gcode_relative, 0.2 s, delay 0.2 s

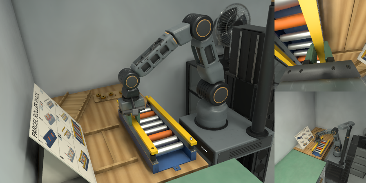R 454 3 98, -1 0 -100, 100 0 -1, 23. Base. Camera 691 813 616, -28 -86 -42, -94 34 -8

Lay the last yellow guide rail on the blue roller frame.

G91 G1 X0.1 Y-0.1 Z-5.1 A0.0 B0.0 C0.0 S0.0
